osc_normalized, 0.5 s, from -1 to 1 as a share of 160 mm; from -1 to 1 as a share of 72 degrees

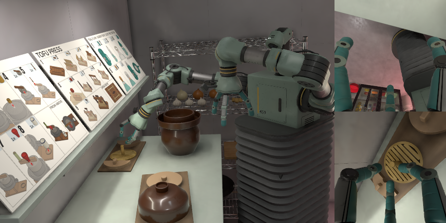R 605 -467 924, 47 -44 -77, -57 52 -64, 37, tips 0 -27 147, 23 13 147, -23 13 147. L 444 83 1121, 0 0 -100, 0 -100 0, 142, tips 0 82 147, 71 -41 147, -71 -41 147. Base. Camera 1284 931 1524, -53 -79 -30, -81 57 -8

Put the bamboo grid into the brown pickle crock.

[0.032, -0.040, -0.060, 0.009, 0.011, 0.010, 0.48, 0.000, 0.000, 0.000, 0.000, 0.000, 0.000, 0.000, 0.000, 0.000, 0.000, 0.000, 0.000, 0.000, 0.000, 0.000, -1.00, 0.000, 0.000, 0.000, 0.000, 0.000, 0.000, 0.000, 0.000, 0.000, 0.000, 0.000, 0.000]
